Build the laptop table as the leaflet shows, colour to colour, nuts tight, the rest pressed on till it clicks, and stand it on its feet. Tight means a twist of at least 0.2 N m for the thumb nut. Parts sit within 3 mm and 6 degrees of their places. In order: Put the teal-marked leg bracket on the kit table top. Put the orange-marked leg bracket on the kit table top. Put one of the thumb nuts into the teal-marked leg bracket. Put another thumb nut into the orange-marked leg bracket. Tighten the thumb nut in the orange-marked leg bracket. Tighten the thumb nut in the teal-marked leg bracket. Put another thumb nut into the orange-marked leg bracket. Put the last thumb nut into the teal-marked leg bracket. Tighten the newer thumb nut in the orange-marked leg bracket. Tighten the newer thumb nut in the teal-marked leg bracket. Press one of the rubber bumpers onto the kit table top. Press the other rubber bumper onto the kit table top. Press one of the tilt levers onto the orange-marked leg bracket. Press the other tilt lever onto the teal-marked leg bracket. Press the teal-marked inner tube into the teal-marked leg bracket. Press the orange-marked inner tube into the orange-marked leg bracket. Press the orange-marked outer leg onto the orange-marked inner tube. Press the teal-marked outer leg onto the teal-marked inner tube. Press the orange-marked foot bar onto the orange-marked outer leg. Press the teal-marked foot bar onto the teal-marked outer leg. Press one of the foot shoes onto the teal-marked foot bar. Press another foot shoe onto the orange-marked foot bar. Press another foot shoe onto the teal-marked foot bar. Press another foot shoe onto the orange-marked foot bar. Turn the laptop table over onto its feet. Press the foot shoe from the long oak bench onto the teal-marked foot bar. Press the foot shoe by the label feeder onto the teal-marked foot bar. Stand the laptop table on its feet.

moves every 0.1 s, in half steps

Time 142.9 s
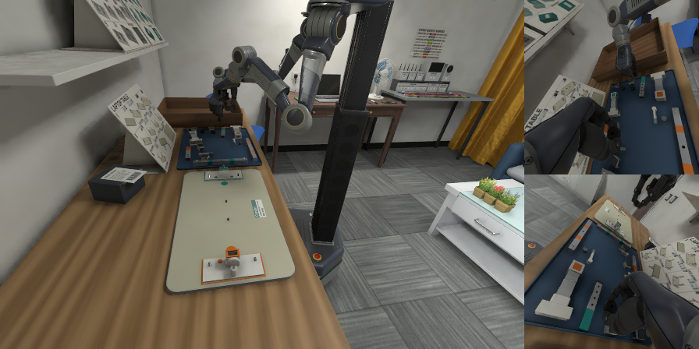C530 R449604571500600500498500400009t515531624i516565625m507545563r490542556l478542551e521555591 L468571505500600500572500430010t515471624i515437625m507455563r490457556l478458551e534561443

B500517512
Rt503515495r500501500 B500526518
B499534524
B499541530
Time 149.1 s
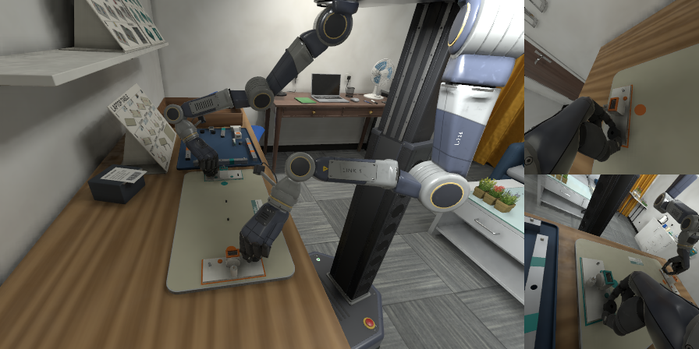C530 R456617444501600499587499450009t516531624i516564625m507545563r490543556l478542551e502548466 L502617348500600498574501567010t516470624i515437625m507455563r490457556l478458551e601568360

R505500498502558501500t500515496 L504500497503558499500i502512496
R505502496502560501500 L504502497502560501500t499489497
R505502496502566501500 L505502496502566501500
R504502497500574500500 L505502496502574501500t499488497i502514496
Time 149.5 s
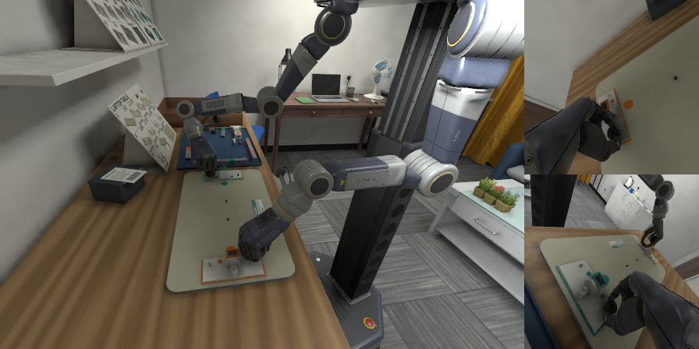C530 R457617443500600500555500416009t514530624i516564624m507545563r490543556l478542551e513556469 L502617348500600500597500526010t516470624i515436625m507455563r490457556l478458551e604568371

R502502497499580502500 L503502495500580500500t499486496i502516495
R502502497501596503500t503516495 L503502495500594500500t499485496i503517495
R501502498500610500500 L503502495502608501500i503516495
R501502498500616500500 L503502495502616501500
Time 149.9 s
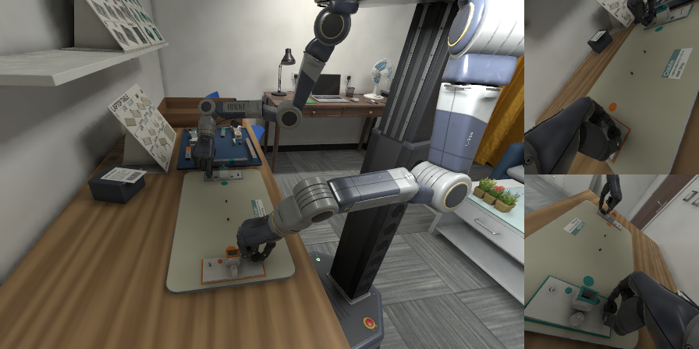C530 R457617443500600500487500401009t514530624i516564624m507545563r490543556l478542551e532565466 L503617348500600500590500457009t516470624i515436625m507455563r490457556l478458551e599568352

R500502500500616500500 L503502495502616501500t499487496i502515495
R502502501500608500500 L502502497502608501500
R501502503502598501500 L500502496500598500500t500489497i502514496
R501502503501590503500 L500502496500590500500
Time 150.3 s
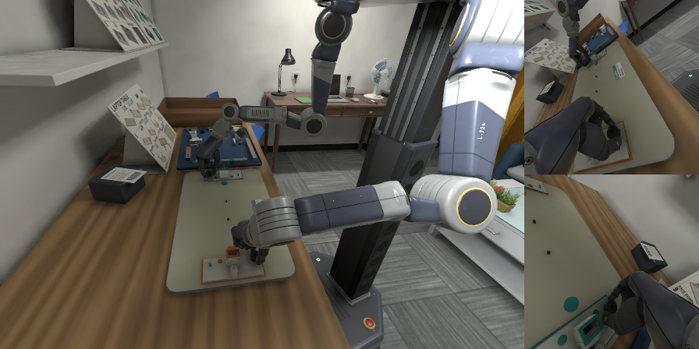C530 R457617443501600500424501435009t514531624i516564625m507545563r490543556l478542551e553568460 L503617347500600500538500407009t516469624i515436625m507455563r490457556l478458551e582558328

R503502504501584503500 L499502497500582500500
R503502504500578500500 L501502498500576500500
R503502502500576500500 L501502498500574500500
R505502503500576500500 L501502498500574500500e419454506
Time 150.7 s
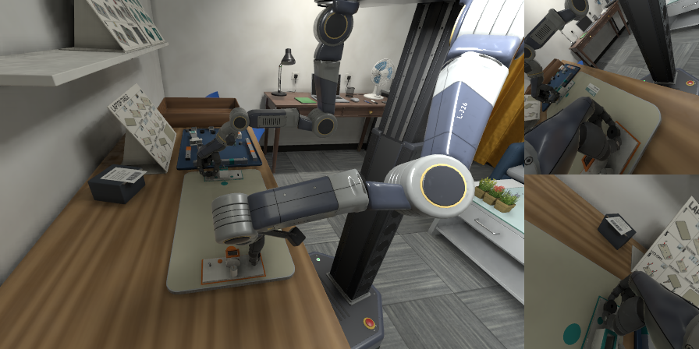C530 R457617442500600499400500499009t515531624i516565625m507545563r490543556l478542551e559568460 L503617347500600500470500405009t516469624i516435625m507455563r490457556l478458551e564548325

R504502505500576500500 L501502498500576500500
R504502505502564501500t502509498i501491498 L500500500500564500500t499493498i501509498
R504500505502536501500t500501500i500498500 L500500500500534500500t500499500i500502500
Rt499499500i500501500 Lt500501500i500499500
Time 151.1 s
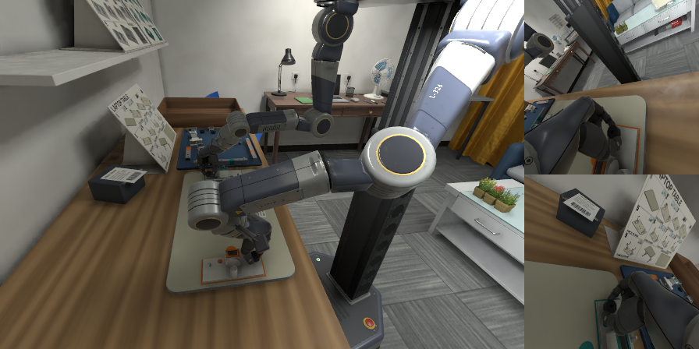C530 R456617443499600499409499541010t516530624i516566625m507545563r490543556l478542551e556568461 L503617347501600501433501426010t516469624i515434626m507455563r490457556l478458551e552541328

Rt499498500i500502500 Lt500503500i500498500
Ri500502500 Lt500504500i501497500
hold
Li500498500
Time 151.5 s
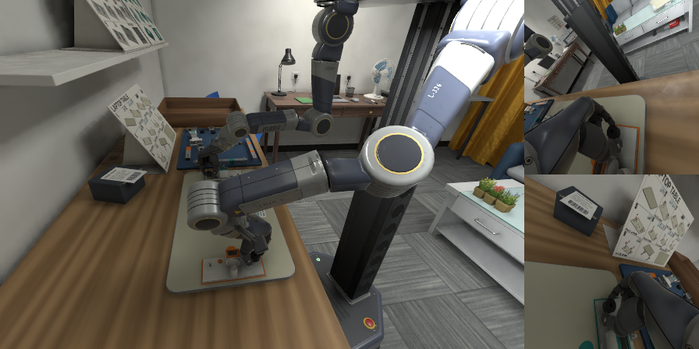C530 R457617443499600500409500542013t515528624i516569625m507545563r490543556l478542551e556569461 L502617347501600501432501426015t516473624i516431626m507455563r490457556l478458551e552541328

Lt499502500m500501505r500500503l501502502
R503498499500488500500 L504498500499488502500m500502507r500501504l501503503
R503492499501458498500 L504492500499458502500t499502500m499502507r500502507l500502505e535514474
R503486499500432500500 L503488502500434500500m499500506r500501504
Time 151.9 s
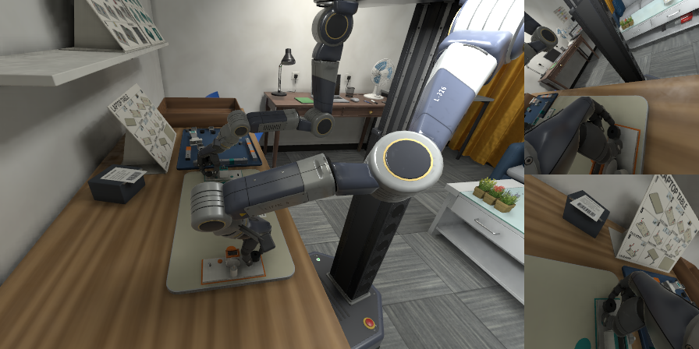C530 R457617443500600500406500534013t515528624i516569625m507545563r490543556l478542551e558568461 L502617347500600500439500421016t515475624i515430626m507457569r490458559l479461554e556543325

R502484501499424502500 L504488500500426500500m500500502r500500504l500500503
R502488501500424500500t500497500m500499502r500499502l500499501 L503488499500424500500m500500502r500500502
R500488500500424500500m500499503l500499502 L502490501500424500500m500499502r500500502l501500502
R501492503500420500500i500499500 L501492503500422500500m500499502r500500502
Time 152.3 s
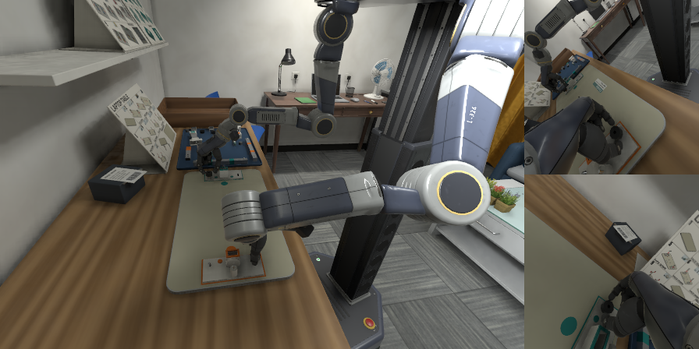C530 R457614443501600500404501471015t515526624i516569625m507544565r490542558l478541552e558568460 L503614347500600500499500400017t515476624i516430626m506457573r490459564l478461558e573552323

R501496503500412500500m500500503r500500502l501499502 L501496503500414500500l501500502
R502498501498406499500t500499500i499500500m500500505r500498503l501499504 L502498501500406500500r500501501l500500501e588548551
R502500501498398499500i499501500m499500506r500498504e411492528 L502500501500398500500l500500501
R502500501500388500500t500499500m499500505r500498504l500500503 L503500504500392500500
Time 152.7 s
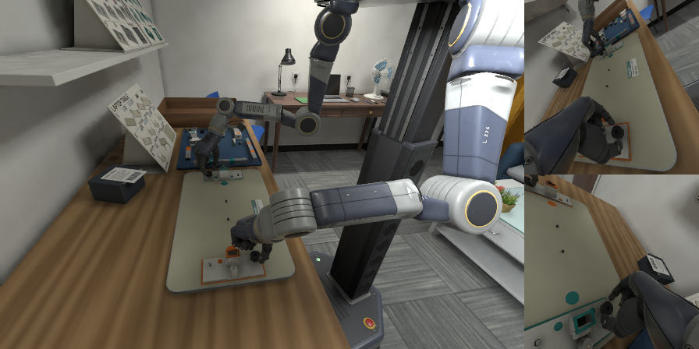C530 R457614443500600500448500415016t515525624i515569625m507544570r490540561l478540556e543568463 L503614347500600501566500425018t515476624i516430626m506456574r490460566l479461559e593563335

R501500503500384500500m500500502 L500498504499388502500
R502498501498386499500m500500502r500500502l500500502 L499498502498386499500
R502502501499392497500r500500502 L502502501498392499500
R502506501501400498500 L506508501498402499500e513496605
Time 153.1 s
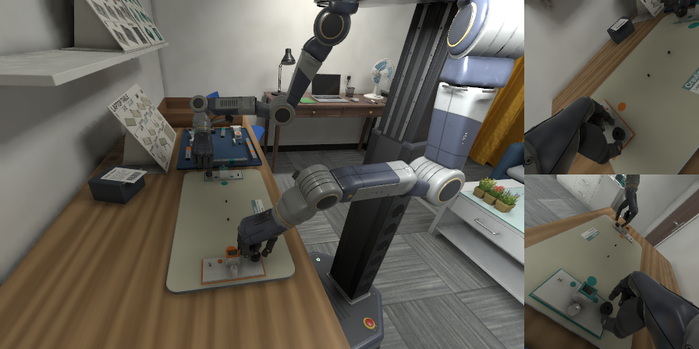C530 R457614443500600500521500402017t515525624i515569625m506544573r490540564l478540558e520560469 L502613347500600501600500491018t515476624i516430626m506456574r490460566l479461560e603568367

R503508499500404500500m500500501r500501502l501500501 L506514501499406497500e495490591
R503510499500406500500r500501501 L502514501498406499500e474482593
R502510501500414500500t501504500i500496500 L501514503498416499500t500496501i500506500
R502504501500450500500l500499501 L501508503498452499500
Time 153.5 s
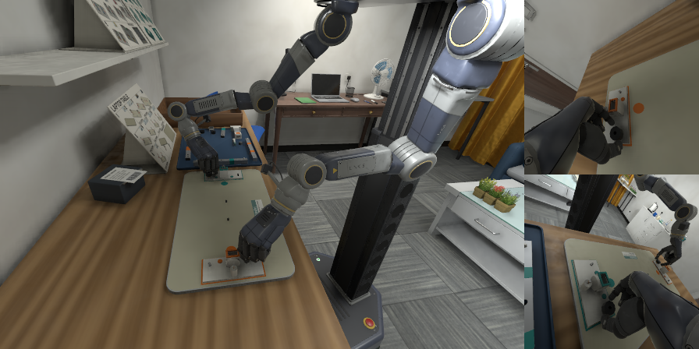C530 R457616443501600500586500448015t515525624i515569625m506543574r490540566l479540559e503549467 L502616347499600501576500565017t515475624i516431626m506456574r490460566l479461560e598564388

Rt500503500i500495500 L503504504497484498500t500496500i500506499
Rt500503500
R505498498502500501500t500504499i500495498m500500499r500500499l500500499 L506502501t501492498i501507498m500500498r500500498l500500498
Rt501508498i501492497m500500497r500500497l501500497 L504502500500502500500t501488497i501511497m500500497r500500497l501500497
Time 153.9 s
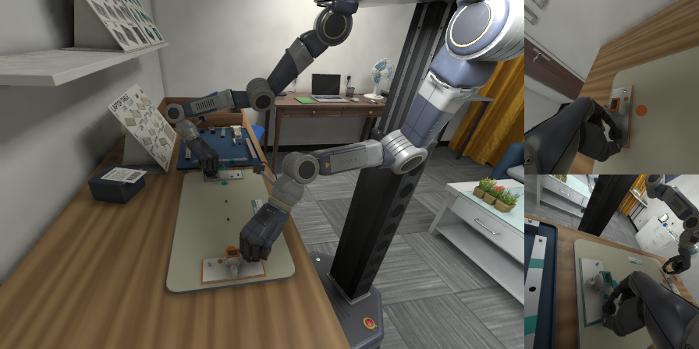C530 R457616443500600500589500454012t515527624i515565626m506543574r490540566l479539560e502548466 L502616347500600500571500571012t515473625i516436625m506456574r490460566l479461560e596563391

R503500499500508500500t501507498i501494498 L504502500500510500500t501487496i502514496m500500497r500500497
R503500499500544500500t501507498m500500497r500500497l501501497 L506504501501544498500t501485496i502515495m500500497r500500497l501499497
R504500497500578500500i501494499m500500497r500500497l501500497 L507506499501578498500m500500497r500500497
R504500497499590502500t501508499i501492499m500500497r500500497l500500498 L505504498500590500500t501485496i503517495m500500497r500500497l500500498
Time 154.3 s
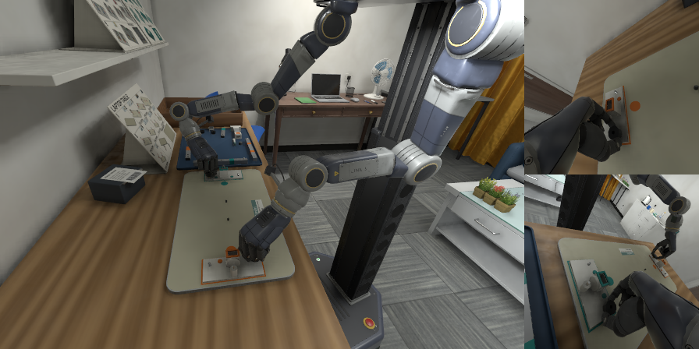C530 R457617443501600500570500429010t515529624i516564625m506544570r490540562l479539556e508552469 L502617347500600500589500545009t515471624i515437625m507456570r490460561l479460555e602567379

R503500499499590502500t502510498i501491498m500500497r500500497l500500498 L504502497502590501500m500500497r500500497l500500498
R503500499500592500500t502513497i501489497m500500497r500500497l500500498 L503502499503592499500t500486496i502516495m500500497l500500498
R501500498502600501500t503514496i502487496m500500497l500501498 L503504499501602498500t500487496i502515495m500500497r500499497l500499498
R501500498502610501500t503516495i502486495m500500497r500501498l500501498 L505504498500612500500t500489497i501513496m500500497l500499498
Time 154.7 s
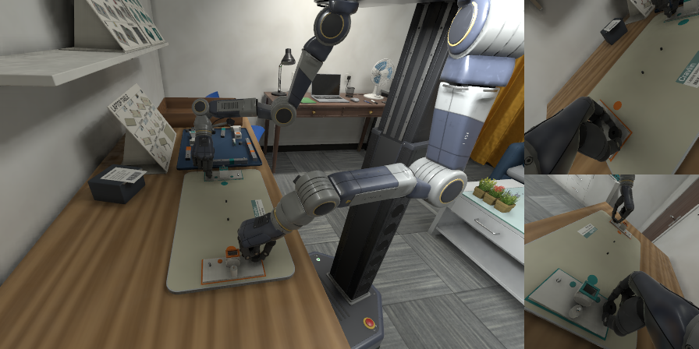C530 R457617443500600500505500400009t514529624i516564625m507544566r490540559l479540553e527563468 L502616348500600500597500474010t515471624i516437625m507456566r490460558l479460553e601568358

R502500501500616500500i502485495m500500497 L506504497502616501500t500490498i502511497
R502500501500614500500m500501498r500501499l500501499 L506504497503616499500m500499498r499499499l500499499
R502500501502604501500t504514496r500501499l500501499 L505504496501606498500t500491498i502511497
R503500502502594501500 L502504497501594498500t500492498i501511497r500498499
